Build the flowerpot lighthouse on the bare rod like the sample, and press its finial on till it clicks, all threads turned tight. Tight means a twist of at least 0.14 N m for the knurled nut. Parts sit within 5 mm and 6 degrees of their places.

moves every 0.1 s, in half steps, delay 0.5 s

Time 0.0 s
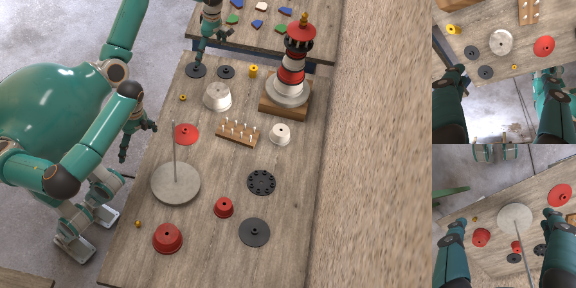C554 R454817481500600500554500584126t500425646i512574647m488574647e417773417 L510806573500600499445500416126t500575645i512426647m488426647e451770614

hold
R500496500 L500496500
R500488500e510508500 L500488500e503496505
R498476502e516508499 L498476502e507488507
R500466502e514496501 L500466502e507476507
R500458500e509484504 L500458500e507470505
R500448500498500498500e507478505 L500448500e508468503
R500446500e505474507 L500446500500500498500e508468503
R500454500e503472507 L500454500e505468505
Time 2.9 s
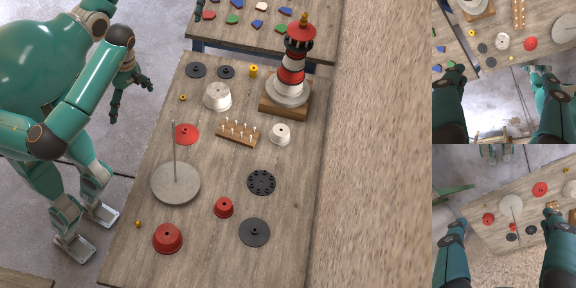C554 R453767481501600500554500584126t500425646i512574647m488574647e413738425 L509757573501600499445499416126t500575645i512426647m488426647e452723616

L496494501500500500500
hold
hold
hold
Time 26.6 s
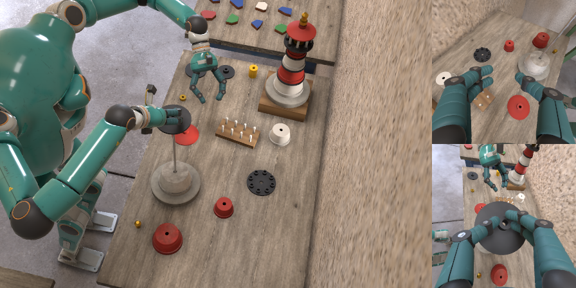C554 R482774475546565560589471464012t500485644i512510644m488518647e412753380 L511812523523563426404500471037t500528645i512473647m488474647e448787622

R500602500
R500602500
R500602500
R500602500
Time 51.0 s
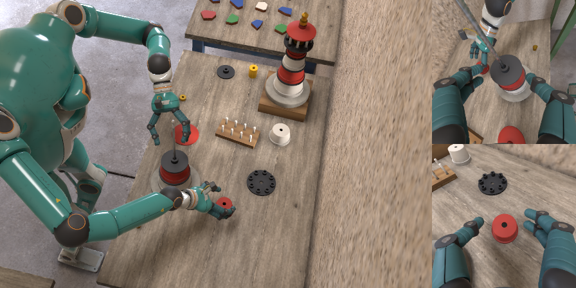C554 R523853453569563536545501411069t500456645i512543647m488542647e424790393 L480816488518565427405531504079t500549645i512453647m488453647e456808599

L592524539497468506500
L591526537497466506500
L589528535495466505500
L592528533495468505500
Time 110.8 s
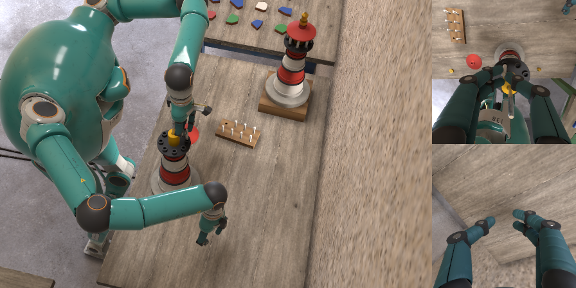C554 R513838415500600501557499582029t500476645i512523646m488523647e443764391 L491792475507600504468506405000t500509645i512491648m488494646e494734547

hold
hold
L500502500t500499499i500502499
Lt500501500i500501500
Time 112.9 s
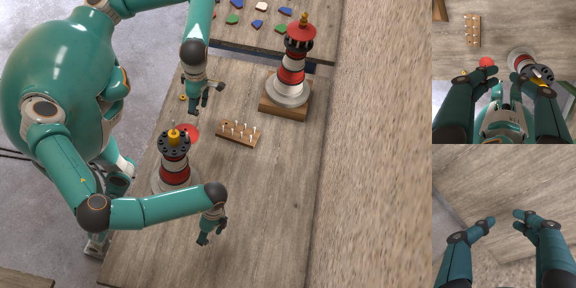C554 R513838415500600501557499582029t500476645i512523646m488523647e443764391 L503790496507600504470506405018t500518646i512483647m488483646e498733569

L529586552e504538543
L528590550500498500500e503538539
L526590547500498500500
L524592545500498500500
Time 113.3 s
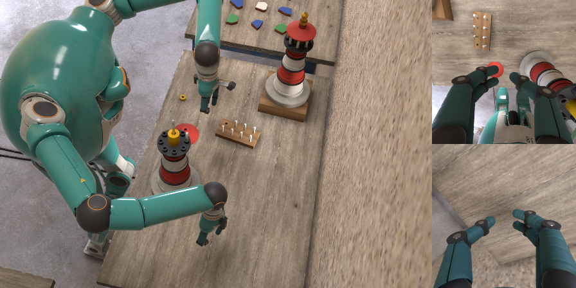C554 R513838415500600501557499582029t500476645i512523646m488523647e443764391 L511807510506600504472506404018t500518646i512483647m488483646e501743582

L521594540500498500500
L518592534500496500500
L517586528
L511572520
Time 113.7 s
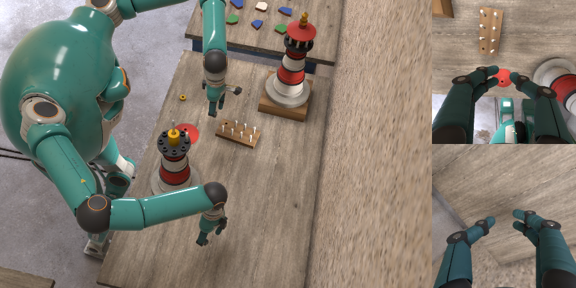C554 R513838415500600501557499582029t500476645i512523646m488523647e443765391 L517826521505600505474506404018t500518646i512483647m488483646e502752591

L506554511
L503528505
hold
hold
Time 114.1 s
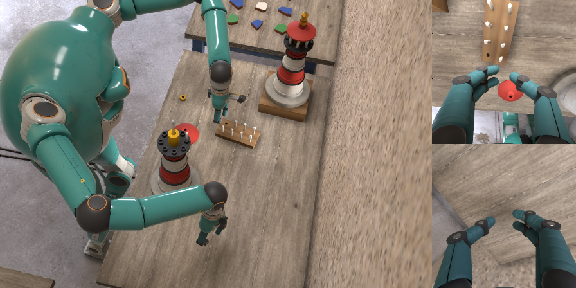C554 R513838415500600501557499582029t500476645i512523646m488523647e443764391 L521846529505600505476506403018t500518646i512483647m488483646e502763595

hold
L500514500t500496500i500503500m500503500
L500526500t500497499i500502499m500501499
L500526500t500497500i500503500m500503500
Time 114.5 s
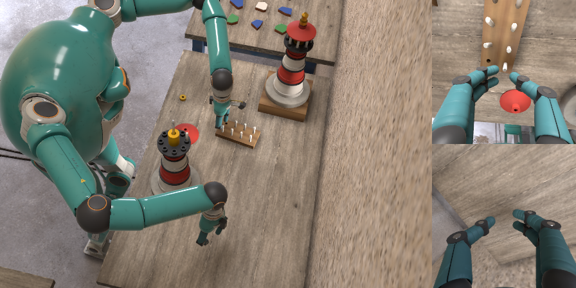C554 R513838415500600501557499582029t500476645i512523646m488523647e443764391 L522854530505600505476506403018t500518646i512483647m488483646e502767596

L500516500500498498500t500498500e501502494
L500508500t500499500
Lt500498500i500501500m500501500
L500502500t500501500
hold
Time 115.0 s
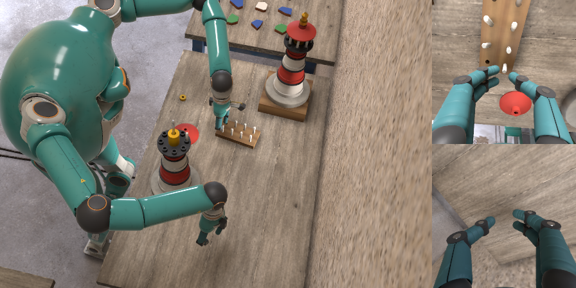C554 R513838415500600501557500582029t500476645i512523646m488523647e443765391 L522857530505600505476506403013t500515645i512485646m488485646e502769595

Lt500501500
hold
Lt500496500i500504500m500504500
Lt500495500i500505500
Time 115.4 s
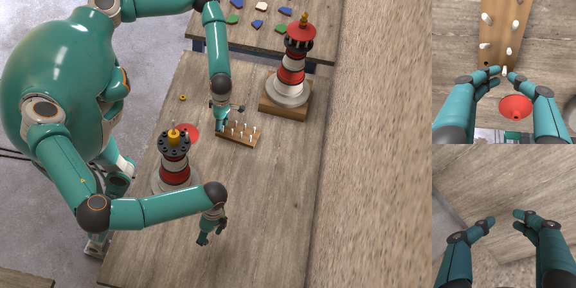C554 R513838415500600501557499582029t500476645i512523646m488523647e443764391 L522859530506600505477506403010t500514645i512487647m488486646e502769594

L500498500498500502500i500505500m500504500
Lt500495500i500505500m500505500
Lt500499500i500501500m500505500
L500498498t500501500m500505500
L500494498t500498499i500503499m500500499
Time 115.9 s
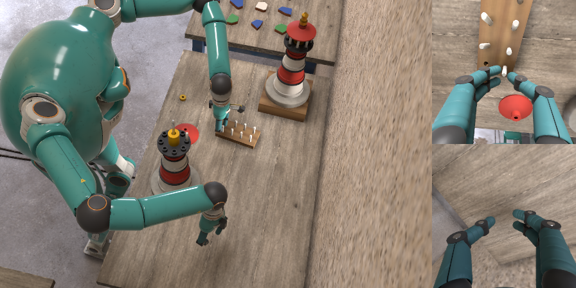C554 R513838415500600501557499582029t500476645i512523646m488523647e443764391 L522859530506600505477506403006t500512645i512489647m488489646e502769594

L500482500t500497499
L498470502t500496499m500499500
L500454500i500503499
L498442498500502500500
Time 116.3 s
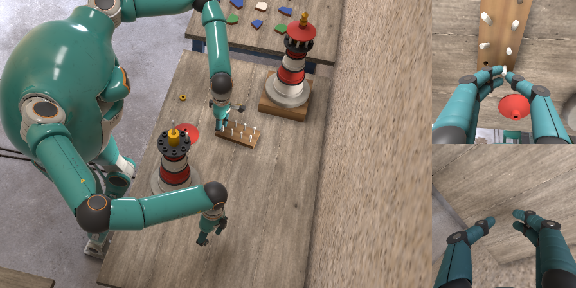C554 R513838415500600501557499582029t500476645i512523646m488523647e443764391 L522858530505600504477505403001t500511646i512491647m488494647e502769595

L494430489502512500500
L486424479502522500500
L477422467500530500500
L471422458500536500500
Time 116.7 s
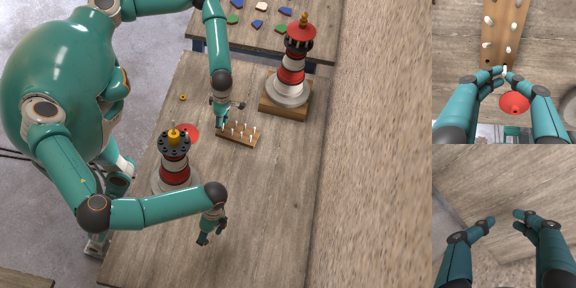C554 R513838415500600501557499582029t500476645i512523646m488523647e443764391 L522852530505600504477505403000t500509646i512491647m488493646e502765596

L468424453500538500500e501458470
L466426451500538502500e500458465
L465428447500538502500
L465430447500536500500
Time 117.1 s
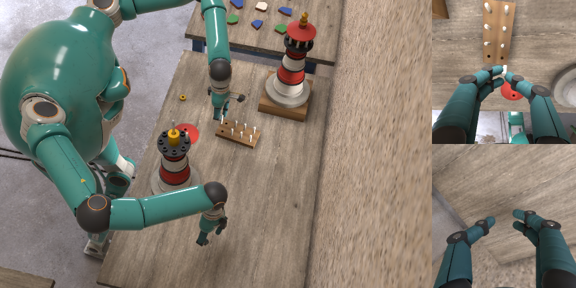C554 R513838415500600501557500582029t500476645i512523646m488523647e443764391 L519836526506600503463506407000t500509646i512491647m488493646e502757595

L463432447500536500500
L463432445500536500500
L463432445500536500500
L461434444500536500500
